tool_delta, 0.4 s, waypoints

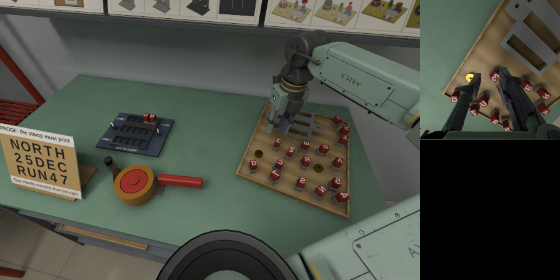R 212 440 432, 0 100 0, 98 0 20, 34. Base. Head 12 49. Camera 1340, 0 76 65, 100 0 0

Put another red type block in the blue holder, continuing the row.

R430652514499500549500
